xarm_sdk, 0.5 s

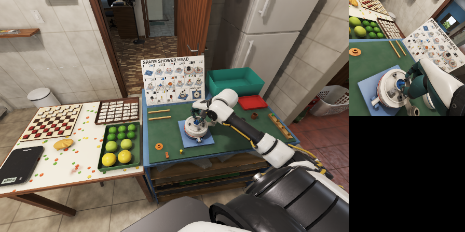R 444 -389 139, 4 1 -100, 98 18 4, 13, tips 15 27 124, 15 67 125, 6 43 69, -10 41 64, -21 39 58. Base. Camera 61 -44 701, 59 -33 -73, -48 -87 0
arm.set_servo_cartesian([444.2, -389.0, 139.5, 177.6, -0.3, 100.4])
arm.set_gripper_position(118)
arm.move_thumb(15.0, 26.8, 123.9)
arm.move_index(15.2, 66.9, 125.3)
arm.move_middle(6.3, 43.3, 69.3)
arm.move_ring(-9.8, 40.5, 64.1)
arm.move_little(-21.3, 39.2, 57.9)
base.move(0.0, 0.0, 0.0)

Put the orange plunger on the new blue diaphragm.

arm.set_servo_cartesian([451.8, -286.1, 155.8, 178.2, -0.4, 110.7])
arm.set_gripper_position(120)
arm.move_thumb(15.0, 26.6, 124.0)
arm.move_index(15.2, 66.7, 125.3)
arm.move_middle(6.4, 43.2, 72.9)
arm.move_ring(-9.8, 40.4, 65.4)
arm.move_little(-21.3, 39.2, 59.4)
